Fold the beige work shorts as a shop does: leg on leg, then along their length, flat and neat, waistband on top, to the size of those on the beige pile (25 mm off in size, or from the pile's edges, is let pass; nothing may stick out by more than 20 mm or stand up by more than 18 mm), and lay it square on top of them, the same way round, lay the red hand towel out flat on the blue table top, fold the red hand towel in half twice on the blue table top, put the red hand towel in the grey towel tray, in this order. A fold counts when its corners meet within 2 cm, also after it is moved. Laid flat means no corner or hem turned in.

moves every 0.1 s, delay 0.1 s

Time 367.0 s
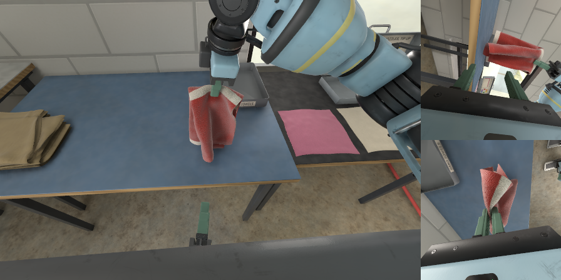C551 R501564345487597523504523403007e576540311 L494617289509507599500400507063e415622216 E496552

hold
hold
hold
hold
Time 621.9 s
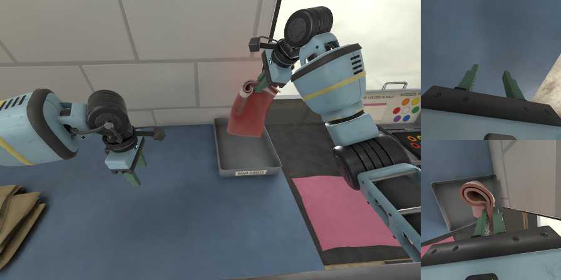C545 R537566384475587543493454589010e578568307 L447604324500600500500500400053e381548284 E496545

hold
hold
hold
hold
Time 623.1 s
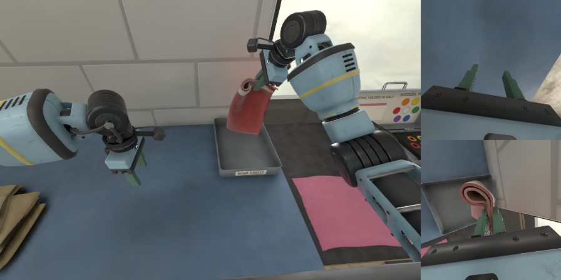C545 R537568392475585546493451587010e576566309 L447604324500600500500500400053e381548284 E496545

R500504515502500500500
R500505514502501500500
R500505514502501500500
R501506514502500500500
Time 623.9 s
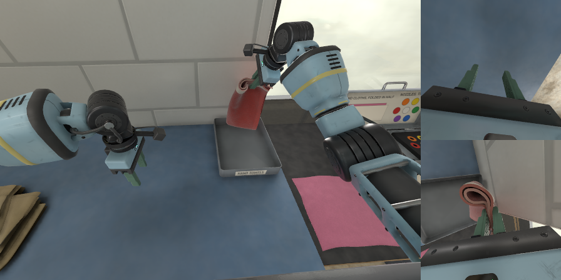C545 R537572403475583551494447584010e572563310 L447604324500600500500500400053e381548284 E496545

R500508514503500500500
R500508514
R500508513502500500500
R500508512503500500500
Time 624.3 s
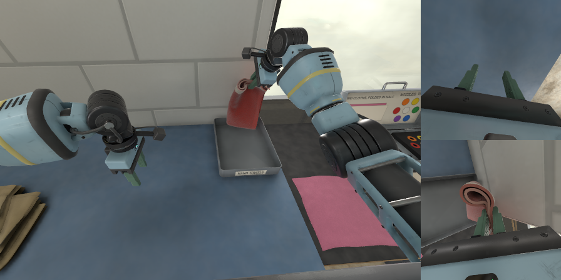C545 R537576409475581553494444583010e569561311 L447604324500600500500500400053e381548284 E496545

R500508511
R500509509502500500500
R500509506503500500500
R500511503
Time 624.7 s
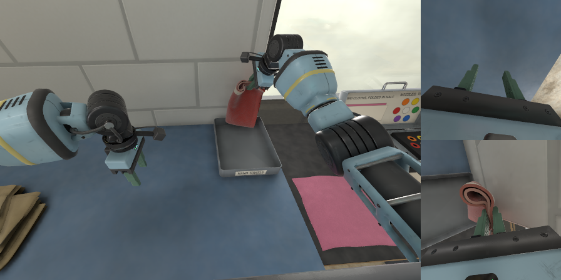C545 R537580413475580555494442581010e567559311 L447604324500600500500500400053e381548284 E496545

R500511500502500500500
R500511497502500500500
R501512494502500501500
R501511492502500501500
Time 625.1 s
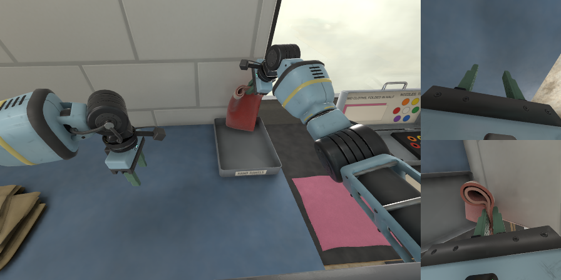C545 R537585413475578557494440580010e568564310 L447604324500600500500500400053e381548284 E496545

R501511491
R501511490501500500500
R501510489502500500500
R501509489
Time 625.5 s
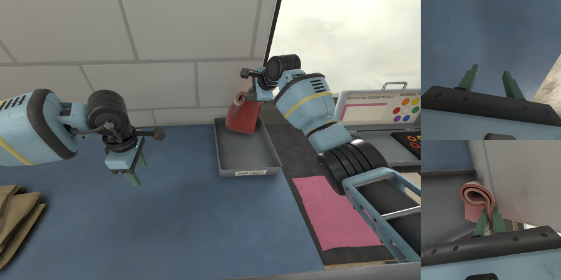C545 R537589409475577559494438579010e571572307 L447604324500600500500500400053e381548284 E496545

R501509488e512514492
R501508488502500500500
R501508487
R501507487501500501500
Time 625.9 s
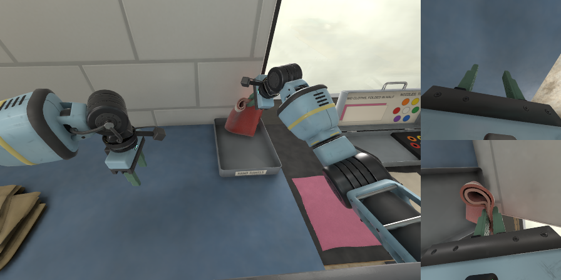C545 R538593404475576560494437577010e576579304 L447604324500600500500500400053e381548284 E496545

R501506487501500501500
R501506487
R501505489501500500500
R501502494
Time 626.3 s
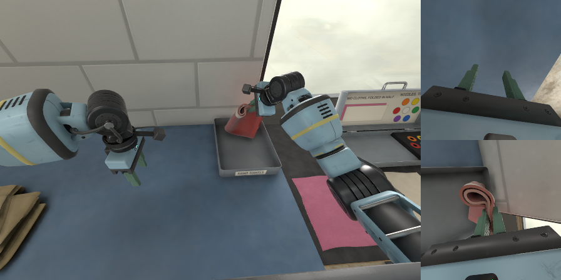C545 R538596398475575561495436577010e580585300 L447604324500600500500500400053e381548284 E496545

R500501498501500500500
hold
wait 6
R500497503
R500494506501499500500
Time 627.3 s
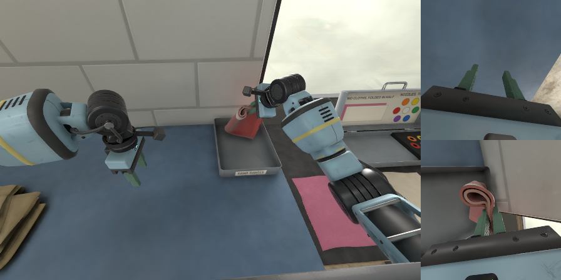C545 R538597397475575561494436577010e581586299 L447604324500600500500500400053e381548284 E496545

R499491509502498500500
R499491510502497500500
R500490510501497500500
R500489511501497500500
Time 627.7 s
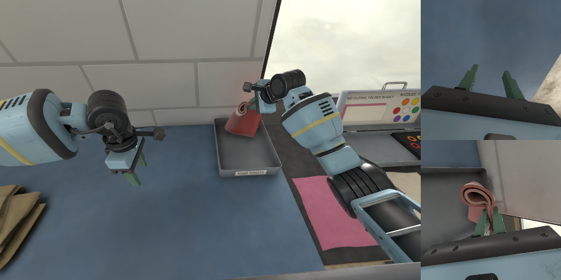C545 R538593401473574561492435576010e579582301 L447604324500600500500500400053e381548284 E496545

R499489511502497500500
R499489512502496500500
R500489512502495500500
R500489512501494500500
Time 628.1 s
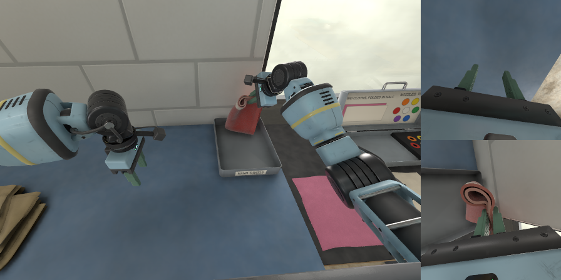C545 R538588406470574561488434574010e577576305 L447604324500600500500500400053e381548284 E496545

R500489512501494500500
R500488512501493500500
R500491511501493500500
R500494510501494500500
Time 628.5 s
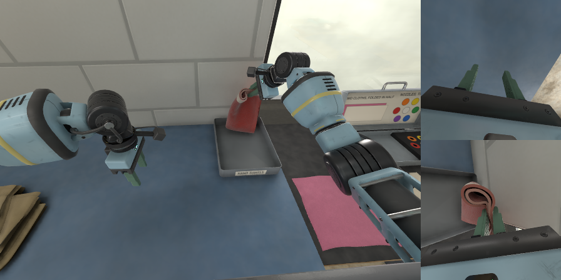C545 R538584411464573558482433572010e574568308 L447604324500600500500500400053e381548284 E496545

R499497509502495500500
R499497508502495500500
R500498507501496500500
R500499506501496500500
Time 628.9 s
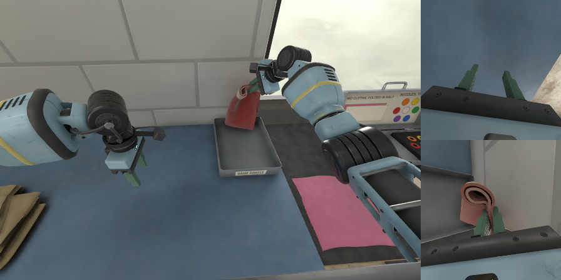C545 R537582415459572556477432570010e571563310 L447604324500600500500500400053e381548284 E496545

R499499505501497500500
R500499504501497500500
R500499502
hold
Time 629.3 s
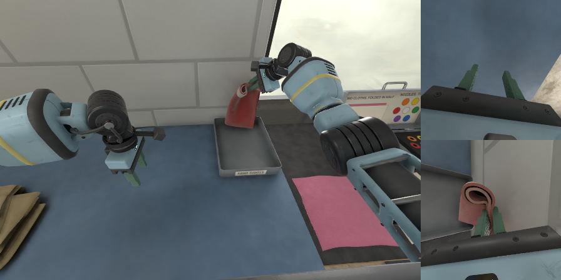C545 R537582417457571555474432568010e569559311 L447604324500600500500500400053e381548284 E496545

hold
hold
hold
hold
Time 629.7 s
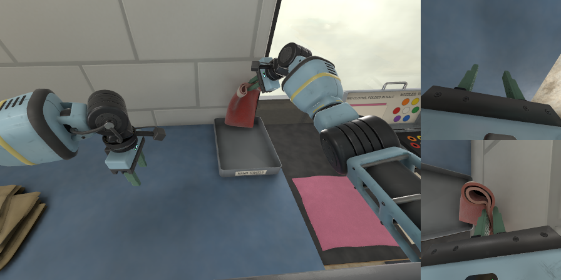C545 R537582417457571555474431568010e569559311 L447604324500600500500500400053e381548284 E496545

hold
hold
hold
hold
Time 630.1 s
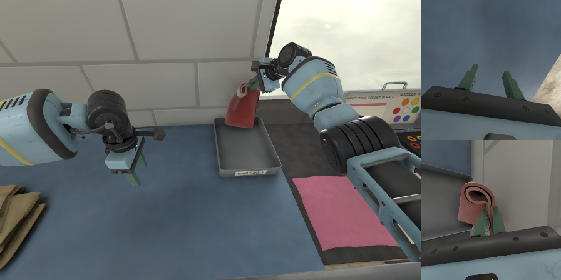C545 R537582417457571555474431568010e569559311 L447604324500600500500500400053e381548284 E496545

hold
hold
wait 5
R500500501501497500500
R501501502502494500500
